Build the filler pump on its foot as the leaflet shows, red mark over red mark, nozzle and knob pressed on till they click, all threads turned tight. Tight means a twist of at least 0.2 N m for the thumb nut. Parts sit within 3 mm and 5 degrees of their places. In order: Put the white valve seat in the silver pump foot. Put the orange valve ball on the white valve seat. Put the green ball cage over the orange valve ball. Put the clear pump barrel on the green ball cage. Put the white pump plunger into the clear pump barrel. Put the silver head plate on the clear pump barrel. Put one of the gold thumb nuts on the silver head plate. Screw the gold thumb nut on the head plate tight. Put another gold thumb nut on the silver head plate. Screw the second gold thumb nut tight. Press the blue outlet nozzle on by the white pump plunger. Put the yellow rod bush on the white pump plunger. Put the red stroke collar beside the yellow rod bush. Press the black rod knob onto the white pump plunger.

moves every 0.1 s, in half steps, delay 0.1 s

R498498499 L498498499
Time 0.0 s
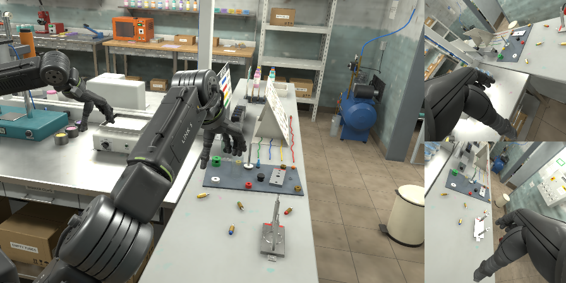C524 R508584419500600500563500578081t513490603i518589604m503590605r489590602l476588586e470576340 L420594485500600500437500422081t513510603i518411604m503410605r489410602l476412586e334572453

E491504
E469514
E436529
L496500498 E403544
E376557
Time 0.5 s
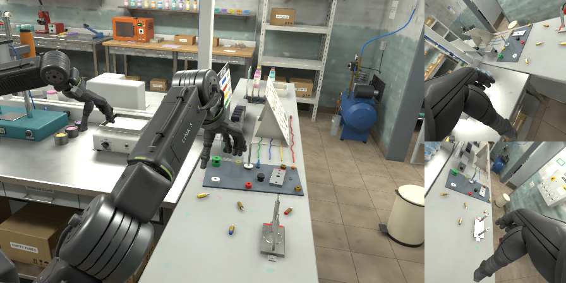C524 R508584420500600500563500578081t513490603i518589604m503590605r489590602l476588586e470576340 L420594485500600500437500422081t513510603i518411604m503410605r489410602l476412586e334572453

E360564
E358564
E370559
E395547
E430532
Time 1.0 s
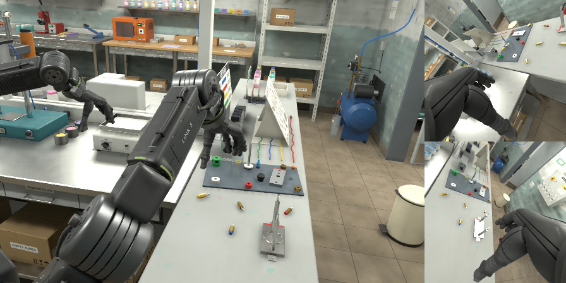C524 R508584419500600500563500578081t513490603i518589604m503590605r489590602l476588586e470576340 L420594485500600500437500422081t513510603i518411604m503410605r489410602l476412586e333572453

hold
hold
hold
hold
hold
hold
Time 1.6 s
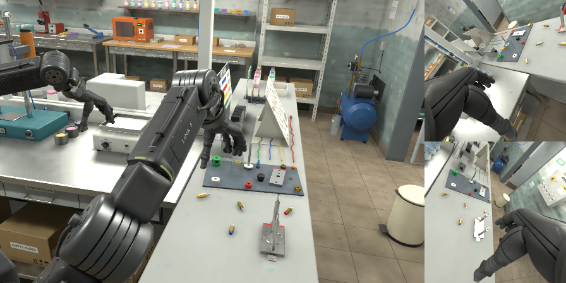C524 R508584419500600500563500578081t513490603i518589604m503590605r489590602l476588586e470576340 L420594485500600500437500422081t513510603i518411604m503410605r489410602l476412586e333572453

hold
R496494497 L497494499
R496484497e501486502 L497484499e503486501
R497468499e501468502 L499468498e503468501
R497452499e501452502 L499450498e503452501
R497438499e499446507 L497438499e504446500
R496436497e498446508 L497438499e504448500
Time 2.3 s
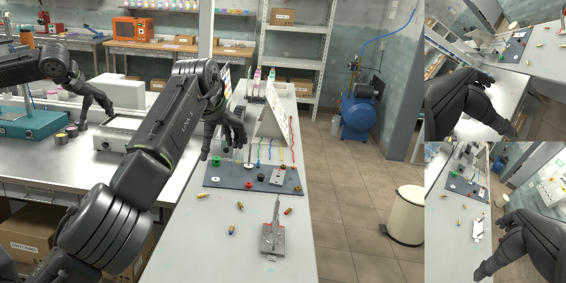C524 R508578419500600500563500578081t513490603i518589604m503590605r489590602l476588586e469572340 L420588485500600500437500422081t513510603i518411604m503410605r489410602l476412586e334568453

R497442499e498448505 L497444499e503450501
R499446498e499450503 L497446499e503450501
R499450498e501450502 L497448499e501450502
R497450499e501450502 L498448496e501450502
R496448497e501450502 L498450496e501450502
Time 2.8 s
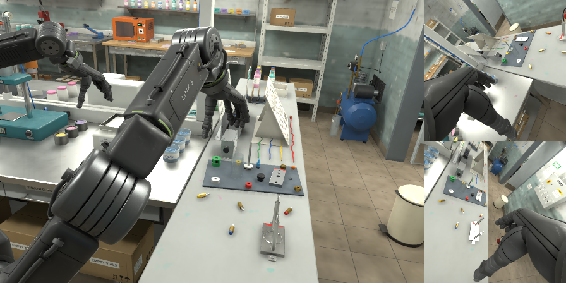C524 R508565419500600500563500578081t513490603i518589604m503590605r489590602l476588586e469560341 L420575485500600500437500422081t513510603i518411604m503410605r489410602l476412586e334556452

R496448497e501450502 L496450497e501450502
R497452499e502452499 L497452499e501450502
R497462499e504454495 L497462499e497452504
Le499468503
hold
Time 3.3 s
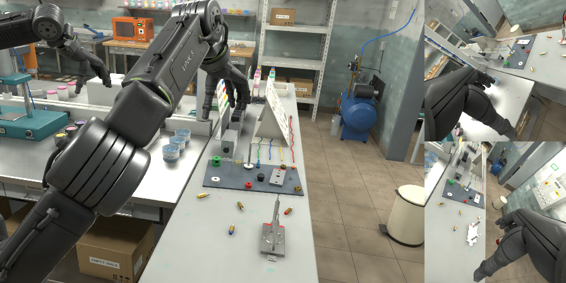C524 R508556419500600500563500578081t513490603i518589604m503590605r489590602l476588586e469549341 L420566485500600500437500422081t513510603i518411604m503410605r489410602l476412586e334545453

hold
hold
hold
hold
hold
B496497502
